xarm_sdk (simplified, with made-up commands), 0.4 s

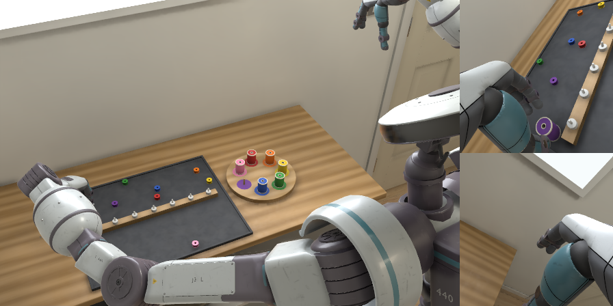R 695 -401 531, 0 0 -100, 99 -14 0, 119, tips 21 -14 152, 30 130 154, 6 130 155. L 851 543 84, -1 0 -100, -73 68 1, 46, tips 22 -25 153, 34 -91 155, 9 -91 154. Camera -356 694 1272, 66 -38 -64, -49 -87 1
right.set_servo_cartesian([694.9, -400.7, 530.9, 179.9, 0.0, 82.0])
right.set_gripper_position(850)
right.move_thumb(21.3, -13.6, 151.9)
right.move_index(29.9, 129.6, 153.6)
right.move_middle(5.8, 130.3, 154.5)
left.set_servo_cartesian([850.7, 542.8, 84.4, 179.5, -0.1, -133.0])
left.set_gripper_position(329)
left.move_thumb(21.6, -24.9, 152.8)
left.move_index(33.6, -91.3, 154.8)
left.move_middle(9.3, -91.4, 154.5)

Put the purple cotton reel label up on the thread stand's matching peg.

right.set_servo_cartesian([694.8, -400.6, 530.8, 179.9, 0.0, 82.0])
right.move_thumb(21.2, -13.5, 151.9)
left.set_servo_cartesian([849.7, 542.7, 74.1, 179.3, 0.1, -133.0])
left.set_gripper_position(330)
left.move_thumb(21.7, -25.3, 152.8)
left.move_index(33.6, -91.4, 154.7)
left.move_middle(9.3, -91.4, 154.4)
